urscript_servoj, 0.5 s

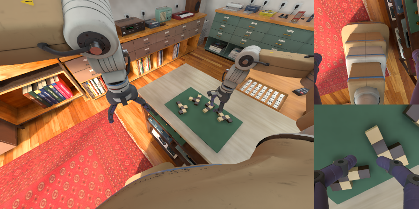R joints 86 73 -95 101 -81 -4 137, 332 -495 72, 0 0 -100, 95 -32 0, 28, tips 0 -22 146, 0 22 147. L joints 116 -11 -96 82 -81 25 -86, 347 -26 235, 0 0 -100, 0 -100 0, 126, tips 0 75 146, 0 -74 147. Torso joints 518. Base. Camera 101 -49 583, 58 -21 -79, -36 -93 -1
servoj([1.5031, 1.2670, -1.6595, 1.7632, -1.4077, -0.0770, 2.3882]) # right
rq_move(199) # right
set_thumb([0.000, -0.022, 0.146]) # right
set_index([0.000, 0.022, 0.147]) # right
servoj([2.0228, -0.1994, -1.6809, 1.4273, -1.4209, 0.4399, -1.5007]) # left
rq_move(0) # left
set_thumb([0.000, 0.075, 0.146]) # left
set_index([0.000, -0.074, 0.147]) # left
set_torso([0.518])
set_base([0.000, 0.000, 0.0000])

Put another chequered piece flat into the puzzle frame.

servoj([1.6561, 0.7984, -1.9018, 1.5787, -1.2922, 0.0268, 2.4028]) # right
servoj([2.0275, -0.2018, -1.6782, 1.4254, -1.4244, 0.4453, -1.5007]) # left
set_torso([0.516])
set_base([0.000, 0.000, 0.0004])
